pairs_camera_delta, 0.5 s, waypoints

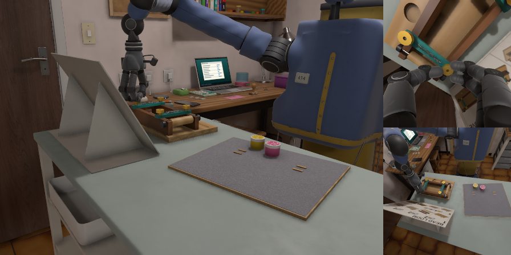R -202 -99 1104, 0 96 29, -30 27 -91, 13, tips 0 -19 159, 15 15 160, -15 18 160. Base. Camera 319, 0 -96 -29

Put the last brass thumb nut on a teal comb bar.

position x=+1 y=+1 z=-2 rotation rx=+0.1 ry=+44.7 rz=+13.3 grip=-13 thumb thumb_x=+0 thumb_y=+1 thumb_z=+0 index index_x=+0 index_y=-1 index_z=+0 middle middle_x=+0 middle_y=-2 middle_z=-1
